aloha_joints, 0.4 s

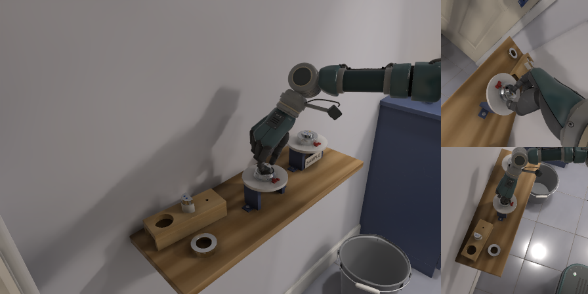R joints 86 40 -92 63 124 -64 -85, 660 -165 100, 22 1 -97, -6 100 0, 13, tips 16 27 124, 15 67 126, 7 44 68, -10 41 60, -22 40 55. Torso joints 709. Camera 153 362 573, 69 -52 -50, -63 -77 -7
[1.496, 0.705, -1.604, 1.094, 2.156, -1.110, -1.486, 0.14, 0.016, 0.027, 0.124, 0.015, 0.067, 0.126, 0.007, 0.044, 0.068, -0.010, 0.041, 0.060, -0.022, 0.040, 0.055, 0.709]

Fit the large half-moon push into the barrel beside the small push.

[1.507, 0.708, -1.601, 1.100, 2.154, -1.120, -1.476, 0.25, 0.016, 0.018, 0.124, 0.015, 0.076, 0.126, 0.006, 0.043, 0.073, -0.010, 0.039, 0.064, -0.021, 0.039, 0.058, 0.709]
